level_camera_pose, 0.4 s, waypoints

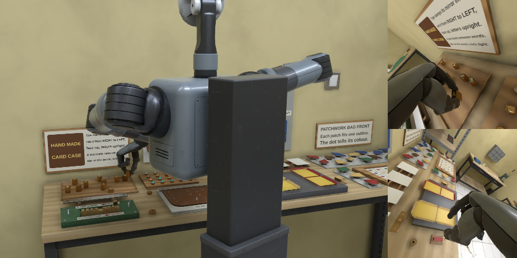R 221 356 1589, -1 100 1, 100 1 -3, 12, tips 16 26 123, 25 66 125, 6 44 75, -13 40 67. L -265 509 1595, -2 100 1, 99 2 -12, 4, tips 16 -31 123, 25 -59 125, 6 -44 68, -13 -41 60. Base. Camera 578, 0 21 98, 100 0 0
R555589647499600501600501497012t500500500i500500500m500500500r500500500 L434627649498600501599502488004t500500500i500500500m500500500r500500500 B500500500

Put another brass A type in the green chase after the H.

R555589647500600501600501497013i500501500 L431623627494600505593507463000t503490498i499510497m500500496r500499497
